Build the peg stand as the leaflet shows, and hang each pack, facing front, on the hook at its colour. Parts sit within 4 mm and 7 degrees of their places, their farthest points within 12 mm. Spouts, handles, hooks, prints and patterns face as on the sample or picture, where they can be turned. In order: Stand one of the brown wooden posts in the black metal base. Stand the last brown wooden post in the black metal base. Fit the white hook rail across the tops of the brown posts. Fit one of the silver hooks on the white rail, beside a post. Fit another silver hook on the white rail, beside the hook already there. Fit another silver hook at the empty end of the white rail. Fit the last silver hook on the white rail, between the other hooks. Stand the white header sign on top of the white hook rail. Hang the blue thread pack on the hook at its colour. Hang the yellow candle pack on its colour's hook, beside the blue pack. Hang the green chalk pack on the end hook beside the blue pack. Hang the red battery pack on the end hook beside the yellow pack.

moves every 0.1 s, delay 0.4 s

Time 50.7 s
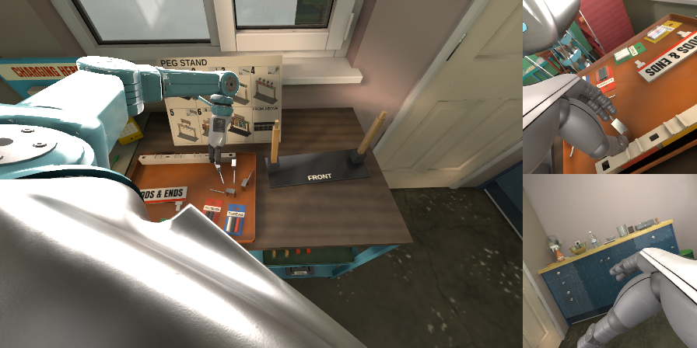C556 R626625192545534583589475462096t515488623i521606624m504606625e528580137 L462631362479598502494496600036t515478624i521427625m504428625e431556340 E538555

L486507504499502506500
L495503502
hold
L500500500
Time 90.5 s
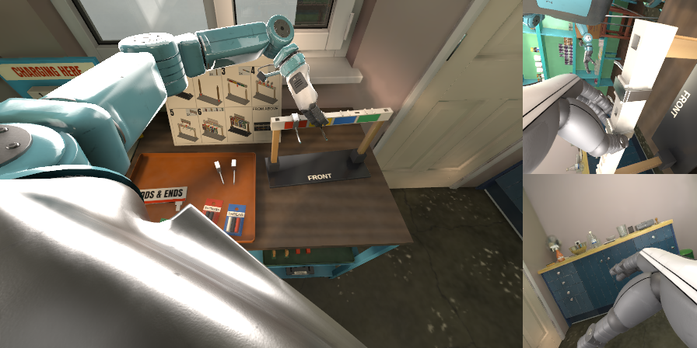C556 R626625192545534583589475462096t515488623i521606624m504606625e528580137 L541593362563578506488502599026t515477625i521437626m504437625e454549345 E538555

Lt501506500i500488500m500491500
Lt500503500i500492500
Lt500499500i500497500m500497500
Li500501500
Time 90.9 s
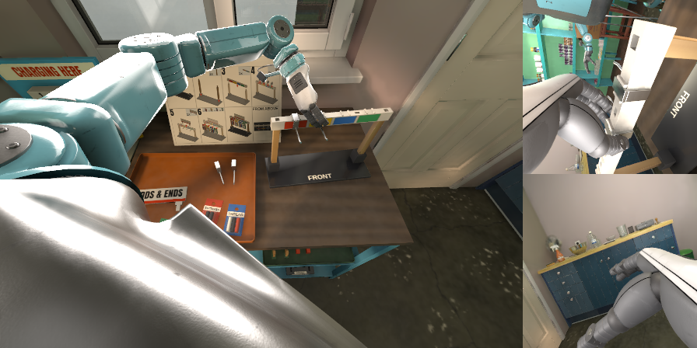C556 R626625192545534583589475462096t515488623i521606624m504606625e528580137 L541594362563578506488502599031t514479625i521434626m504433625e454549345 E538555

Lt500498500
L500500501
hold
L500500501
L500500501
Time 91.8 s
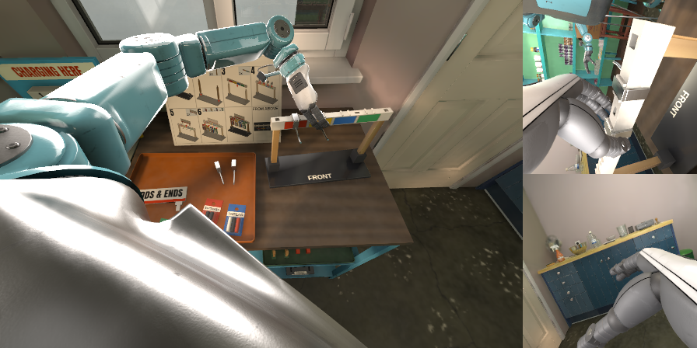C556 R626625192545534583589475462096t515488623i521606624m504606625e528580137 L541594362563578506488502599041t515481625i521426626m504425625e454549345 E538555

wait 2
L500499500
L498495500
L496491500499499500500
L494487502495496500500e493492501
L494485504490492500500e492495500
L495488507487489499500e493500500
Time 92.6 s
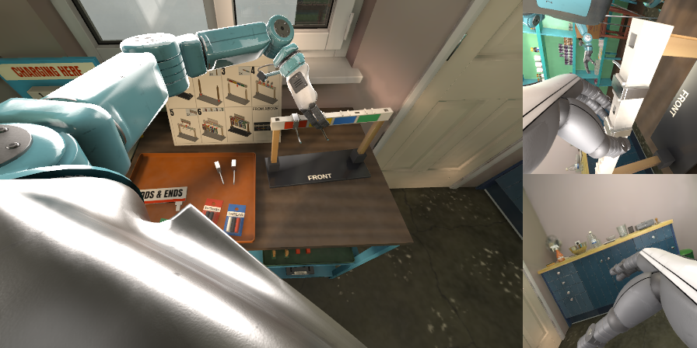C556 R626625192545534583589475462096t515488623i521606624m504606625e528580137 L541593363563578506488502599041t515481625i521426626m504425625e454549345 E538555

L496493508485488499500
L498496510485487499500
L499498510485487499500e499512498
L500500510485487499500e500515497
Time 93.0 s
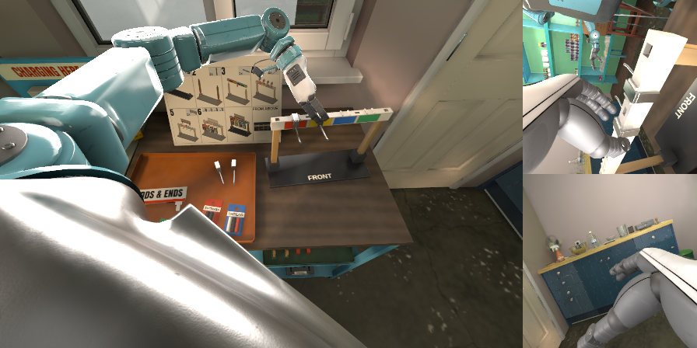C556 R626625192545534583589475462096t515488623i521606624m504606625e528580137 L539588364562578504482509598041t515481625i521426626m504425625e452546345 E538555

L500501510484488499500e501516496
L500501511485488499500e501517496
L500502511485487499500e500518495
L499502511485487498500e499517495
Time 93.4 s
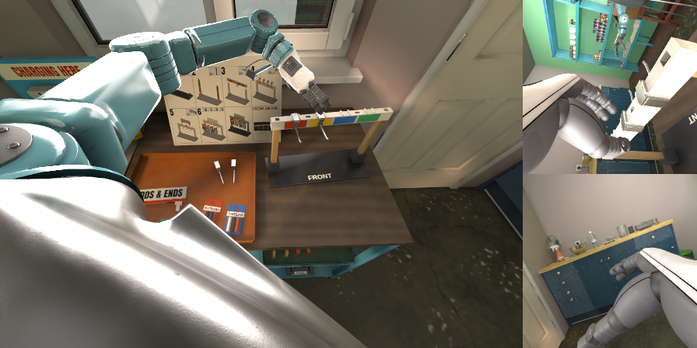C556 R626625192545534583589475462096t515488623i521606624m504606625e528579137 L538586367563578499466529589041t515481625i521426626m504425625e450549344 E538555

L499502511485487498500e499515496
L500504512485487498500e499515495
L501504512485487498500e499515495
L500505512485487498500e498515495
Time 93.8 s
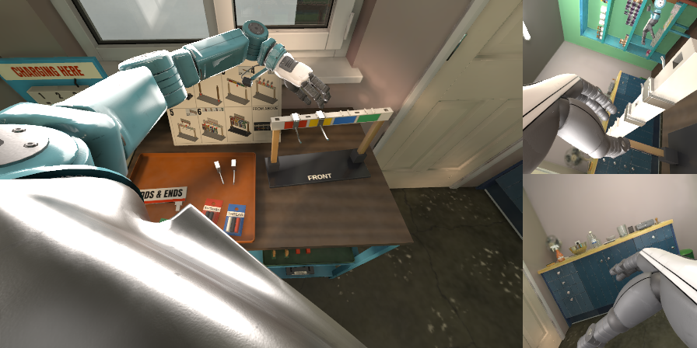C556 R626625192545534583589475462096t515488623i521606624m504606625e528580137 L538587371565576493451548573041t515481625i521426626m504425625e451556343 E538555

L499505512486487499500e497513495
L498505512486487499500e497513494
L498506512485487498500e496514493
L496508511485487498500e495516492
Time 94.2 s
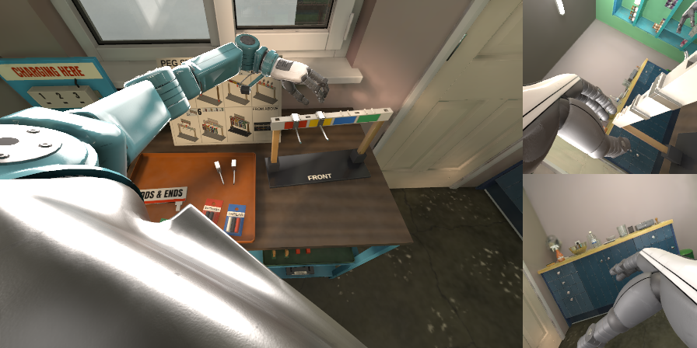C556 R626625192545534583589475462096t515488623i521606624m504606625e528580137 L538588376568572489441563550041t515481625i521426626m504425625e450563341 E538555

L494509511485487499500e492515492
L491510511486487499500e487512492
L487512510486487500500e483512490
L481514507486486501500e477514488
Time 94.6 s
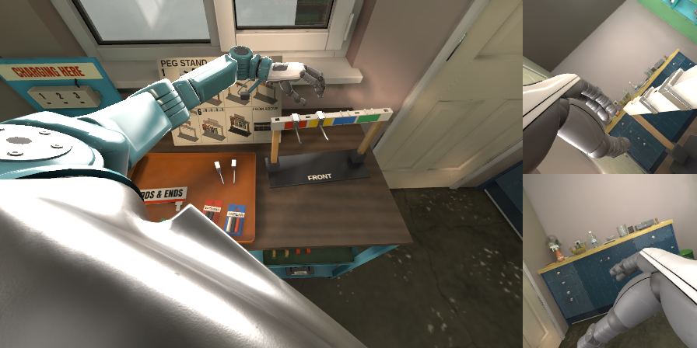C556 R626625192545534583589475462096t515488623i521606624m504606625e528580137 L537590381572568487436573524041t515481625i521426626m504425625e449568338 E538555

L474516504487486502500e469512485
L468517501487486503500e463511483
L463516498487486504500e459506482
L460517495487486506500
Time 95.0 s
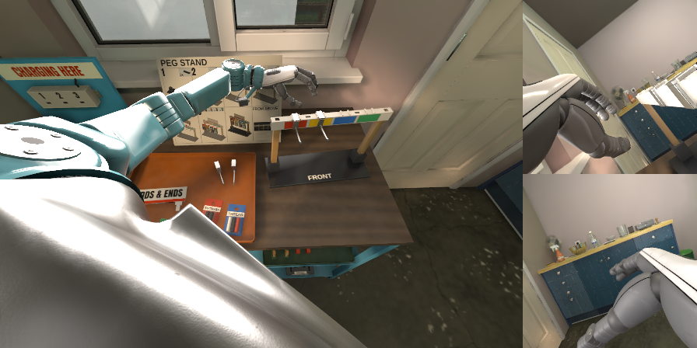C556 R626625192545534583589475462096t515488623i521606624m504606625e528580137 L534594385575565487434575496041t515481625i521426626m504425625e444574335 E538555

L459517493487487507500
L458517492487488507500e461492481
L459516493487488506500
L465515494487488506500
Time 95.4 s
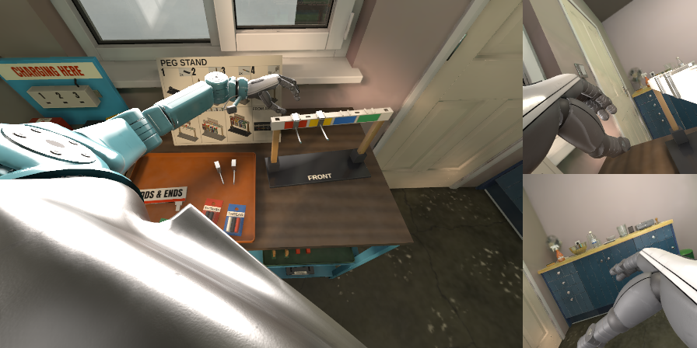C556 R626625192545534583589475462096t515488623i521606624m504606625e528579137 L521601386575566490435569468041t515481625i521426626m504425625e430578328 E538555

L472513495489489505500e477488489
L484508496493494503500
L494504498497498501500
hold
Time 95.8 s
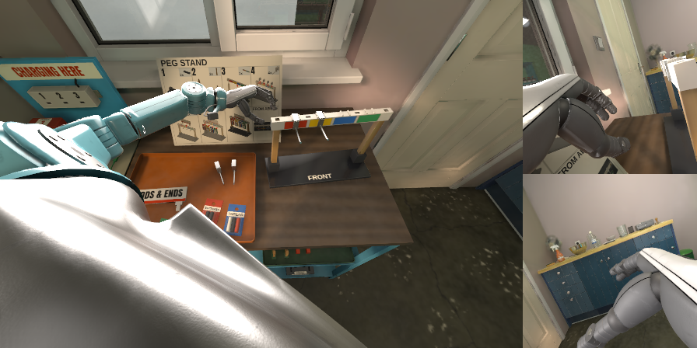C556 R626625192545534583589475462096t515488623i521606624m504606625e528580137 L506607384570571490436556447041t515481625i521426626m504425625e413574321 E538555

hold
hold
B499496503
B498485512
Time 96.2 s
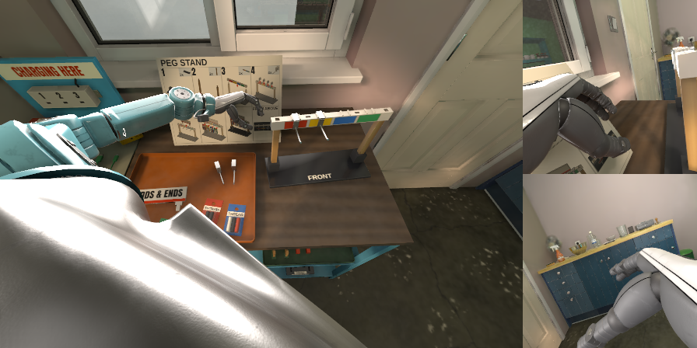C556 R626625192545534583589475462096t515488623i521606624m504606625e528580137 L496611382567573489441545433041t515481625i521426626m504425625e406571318 E538555

L501499499 B496469524
B494455535
B493448541
B493447541
B494453537
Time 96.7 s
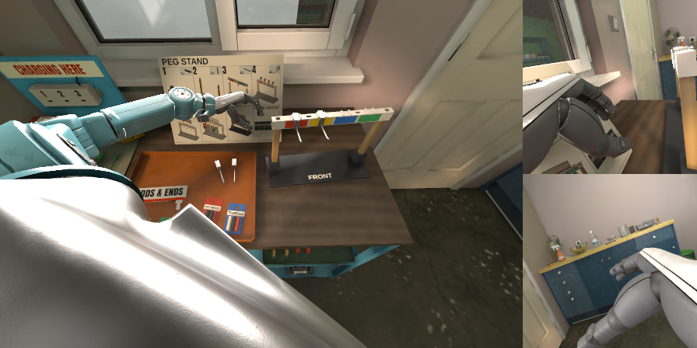C556 R626625192545534583589474462096t515488623i521606624m504606625e529579136 L496612382568573489441544433041t515481625i521426626m504425625e407571317 E538555

B495464528
B497480517
hold
hold
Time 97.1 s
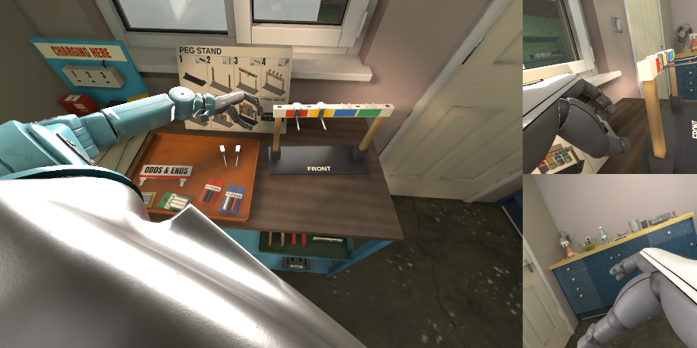C556 R626625192545534583589475462096t515488623i521606624m504606625e528580137 L496611382567573489441545433041t515481625i521426626m504425625e406571318 E538555

hold
hold
hold
hold
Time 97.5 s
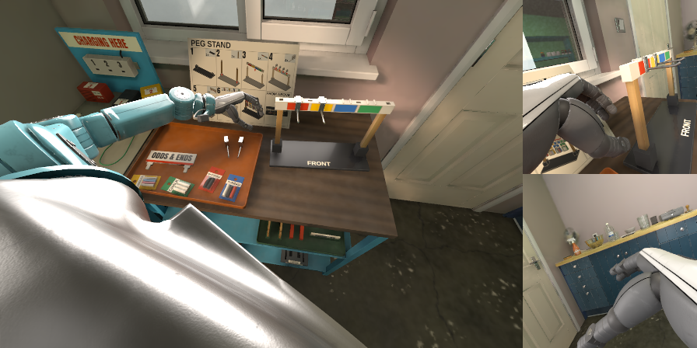C555 R626625192545534583589475462096t515488623i521606624m504606625e528580138 L496611382567573490441545433041t515481625i521426626m504425625e406571318 E538555

hold
L494508502497497497500
L488518505494495495500
L481529510490497495500e515527492
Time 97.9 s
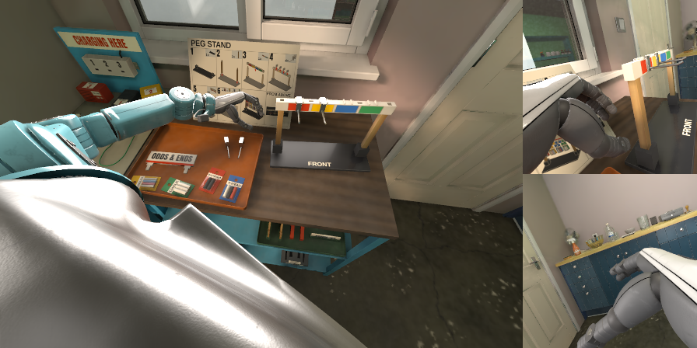C556 R626625192545534583589475462096t515488623i521606624m504606625e528580137 L496611382567573489441545433041t515481625i521426626m504425625e406571318 E538555

L479533514487499495500e523524501
L480532515485499497500
L482525514484497500500
L484517509485492503500
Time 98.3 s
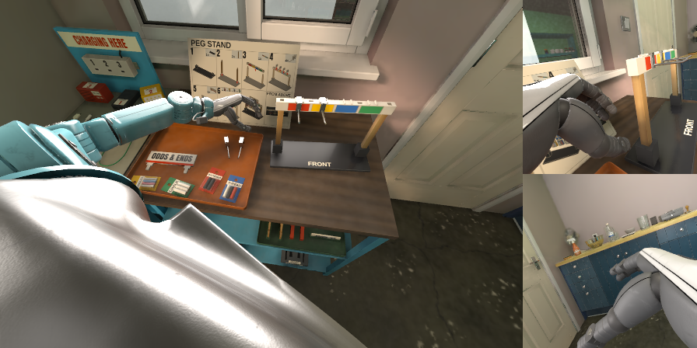C556 R626625192545534583589475462096t515488623i521606624m504606625e528580137 L494613382569571489444544430041t515481625i521426626m504425625e407574316 E538555

L487511506488487504500
L490507502490485505500
L493504500491484505500
L494503499491484505500
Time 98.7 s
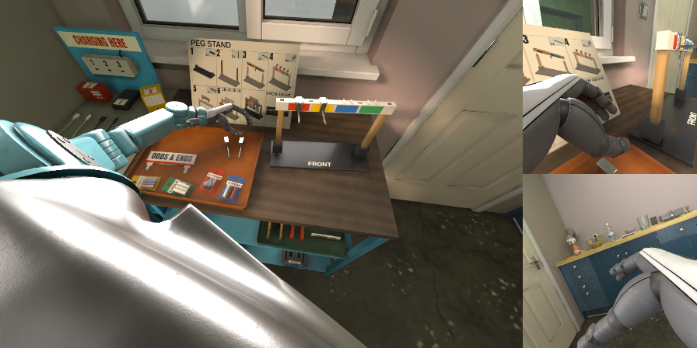C556 R626625192545534583589475462096t515488623i521606624m504606625e528579137 L486627388574563477448531420041t515481625i521426626m504425625e416581318 E538555

L495504498492484505500
L497508496493484504500
L498511495493486504500
L498507496496491503500
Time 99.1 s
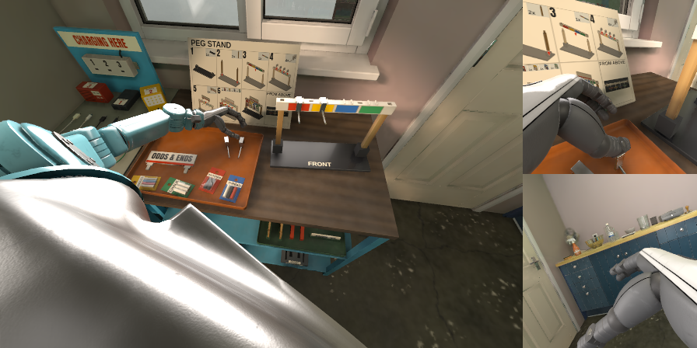C556 R626625192545534583589475462096t515488623i521606624m504606625e528579137 L481630390574565481465514408041t515481625i521426626m504425625e410577316 E538555

L499502499499497501500
hold
hold
hold
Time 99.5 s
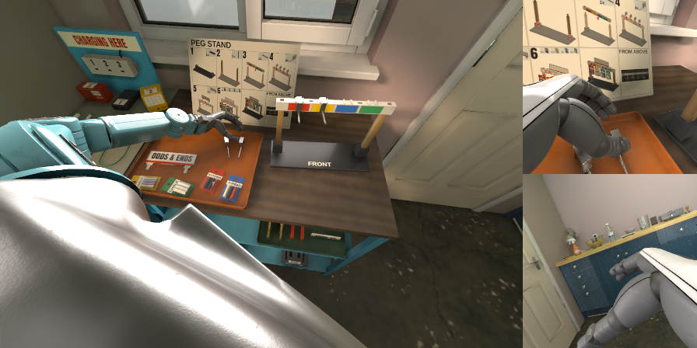C556 R626625192545534583589475462096t515488623i521606624m504606625e528579137 L480634388573568490485501401041t515481625i521426626m504425625e405569317 E538555

L503509501500502500500
L506518501500503500500
L506519500
L504515499t500498500i500502500m500501500
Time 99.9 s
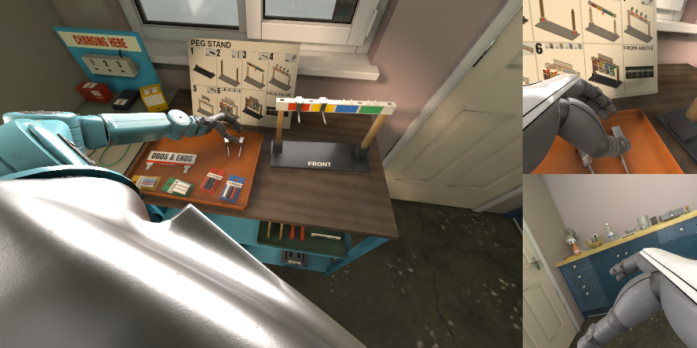C556 R626625192545534583589475462096t515488623i521606624m504606625e528579137 L479634388573568491488500401041t515481625i521426626m504425625e404567318 E538555

L502511499m500502500
L502507500
L501503500
L500501500
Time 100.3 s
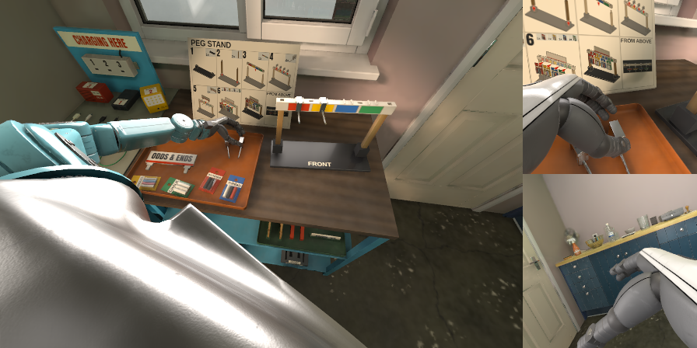C556 R626625192545534583589475462096t515488623i521606624m504606625e528579137 L481640388573568489485500401041t515481625i521426626m504425625e408573317 E538555

hold
Lt500497500i500505500m500503500
Lt500494500i500507500m500505500
Li500507500m500505500
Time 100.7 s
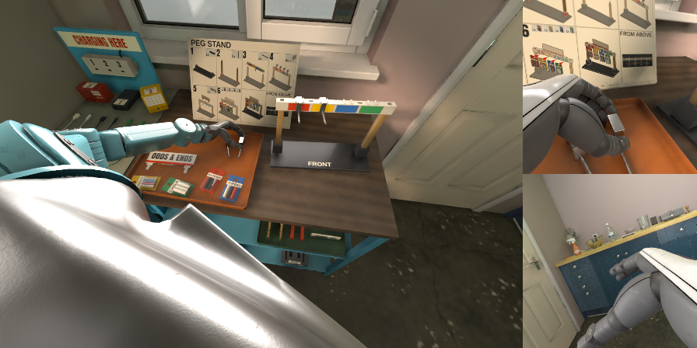C556 R626625192545534583589475462096t515488623i521606624m504606625e528579137 L482643388572568489485500401037t515480625i521427626m504427625e410576316 E538555

Lt500494500i500507500m500505500
Lt500499500i500502500m500505500
Lm500506500
Lt500492498i499507498m500501499
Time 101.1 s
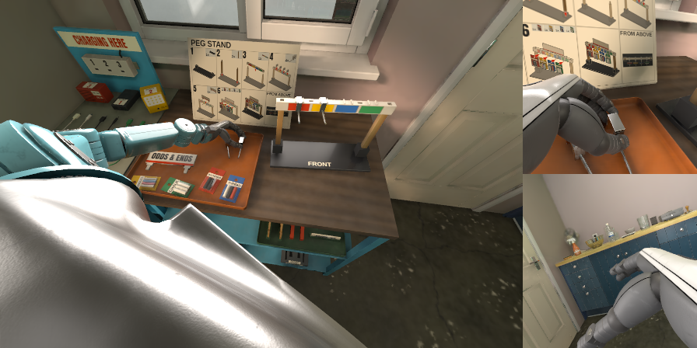C556 R626625192545534583589475462096t515488623i521606624m504606625e528579137 L482643388572568490485500401030t515476625i521432626m504431625e410576316 E538555

Lt501485496i499510497m500502498
L500499500t501480494i499513496m500503497
L500494500
L500488500t502482495m501505498
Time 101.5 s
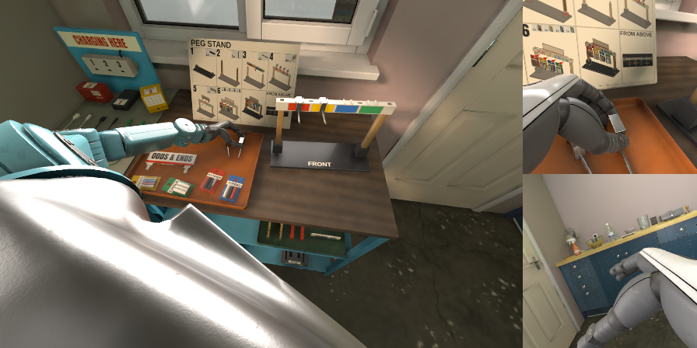C556 R626625192545534583589475462096t515488623i521606624m504606625e528579137 L482643388572568490485500401027t515477625i521434626m504435626e410576316 E538555

L500479500
L500473500
L500480500499501500500
L500492500
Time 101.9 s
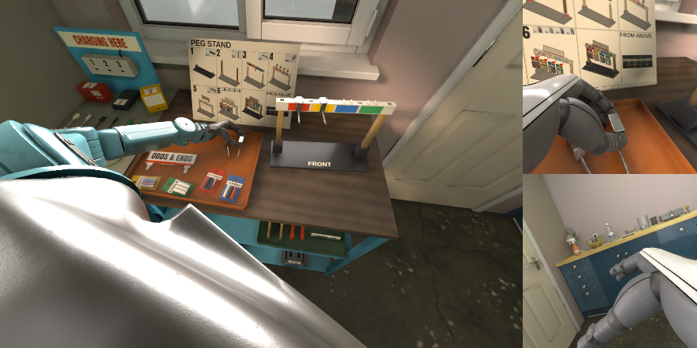C556 R626625192545534583589475462096t515488623i521606624m504606625e528579137 L482641388572568490486500401025t515474624i521435626m504434625e409576316 E538555

hold
hold
L503489508499501499500
L507478517498503498500e508489514
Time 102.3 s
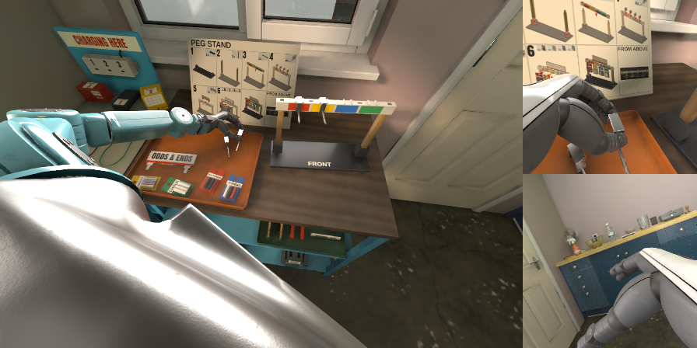C556 R626625192545534583589475462096t515488623i521606624m504606625e528579137 L482633388572568489485500401025t515474624i521435626m505434625e405567319 E538555

L515471527497505498500e517492520
L523470532496507497500e527500522
L531469532495507497500
L537468529496505497500
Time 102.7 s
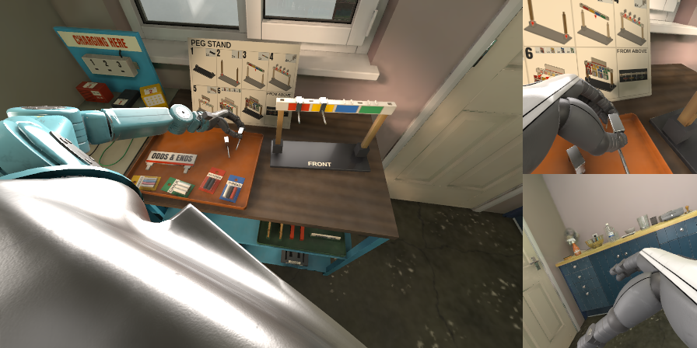C556 R626625192545534583589475462096t515488623i521606624m504606625e528580137 L483630390573567487484499401025t515474624i521435626m505434625e406566320 E538555

L541467523497503499500
L543467517498501500500
L545467512498499500500
L546469507499498500500
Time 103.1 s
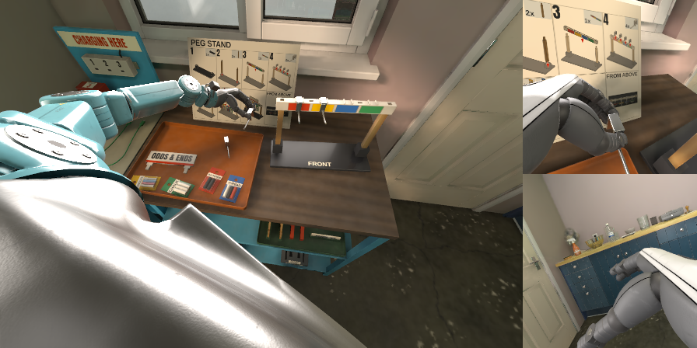C556 R626625192545534583589475462096t515488623i521606624m504606625e528579137 L493617402574563476474493404025t515474624i521435626m505434625e416565329 E538555

L548469503500497501500
L548470499500496502500
L549471495500495502500
L549473492500495501500e523482509
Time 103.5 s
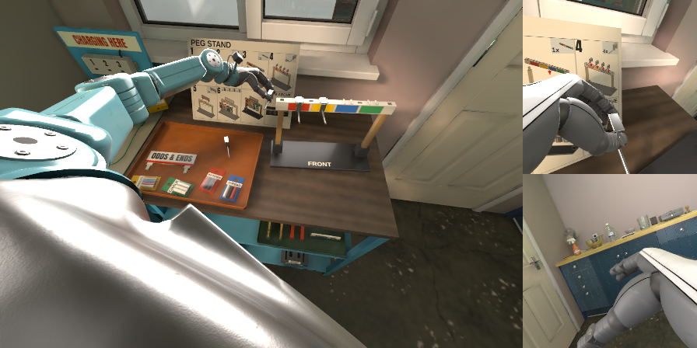C556 R626625192545534583589475462096t515488623i521606624m504606625e528579137 L511604408574562473473490404025t515474624i521435626m505434625e430562337 E538555

L549475488501495501500e524482508
L549477484501495501500t503483496m499505499
L549480479501495501500
L548483475502495502500
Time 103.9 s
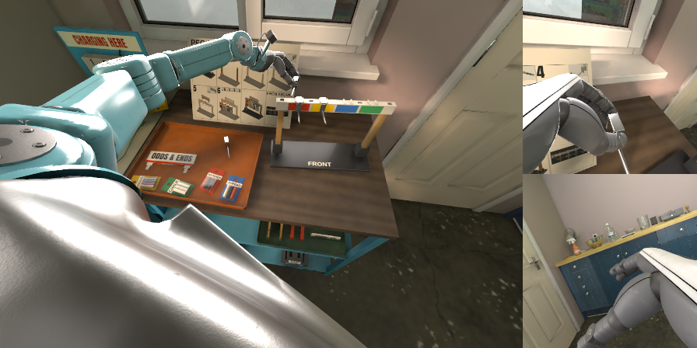C556 R626625192545534583589475462096t515488623i521606624m504606625e528579137 L529593408573564476478489403025t515474624i521435626m505434625e439556342 E538555

L546486471502496502500
L545488469503496501500
L543492467503496500500e529501498
L541496466503496500500e530501497
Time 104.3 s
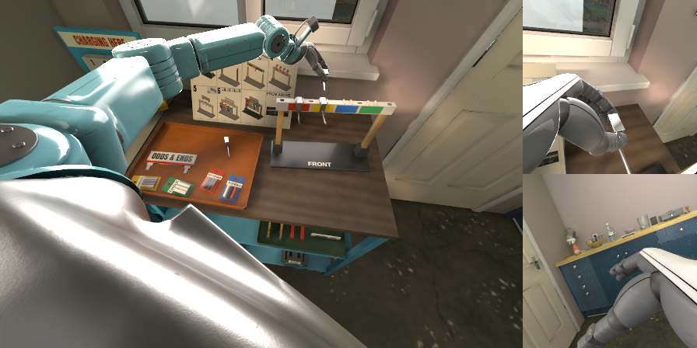C556 R626625192545534583589475462096t515488623i521606624m504606625e528580137 L549584402574565482485490402025t515474624i521435626m504434625e450550344 E538555

L535501469503496500500e528503495
L527505473502497500500
L518510481
L510512488501499501500
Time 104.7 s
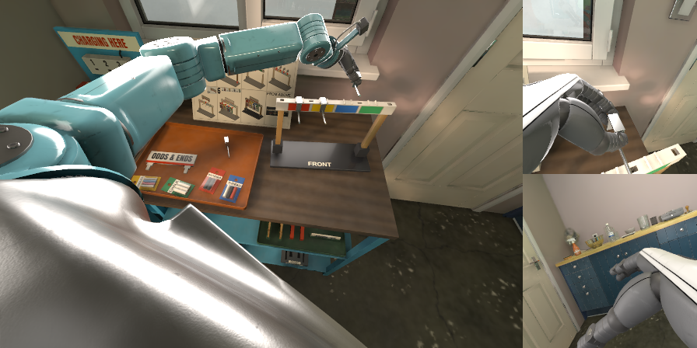C556 R626625192545534583589475462096t515488623i521606624m504606625e528580137 L570579387573567490491495401025t515474625i521435626m503434625e462550344 E538555

L505508495
L502503498500500500500
hold
hold
